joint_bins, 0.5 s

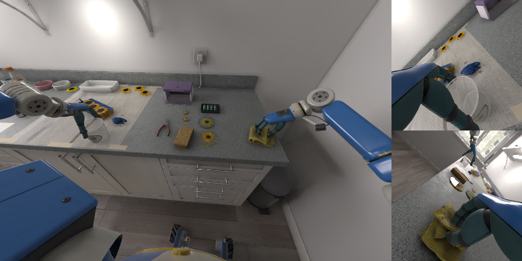R joints 52 55 -39 78 112 -80 -67, 594 -200 30, 0 14 -99, -2 99 14, 21, tips 15 29 124, 21 65 125, 4 65 125. L joints 62 124 -81 116 84 -35 37, 442 541 77, 0 0 -100, -95 -31 0, 96, tips 15 12 123, 21 -106 124, 4 -106 125. Torso joints 568. Base. Head 12 45. Camera 132 18 461, 69 15 -71, 21 -98 0

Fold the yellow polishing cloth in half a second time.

129 127 128 129 127 129 130 17 128 132 128 128 123 128 128 123 128 128 128 128 128 128 128 128 255 128 128 128 128 128 128 128 128 128 128 128 128 128 128 128
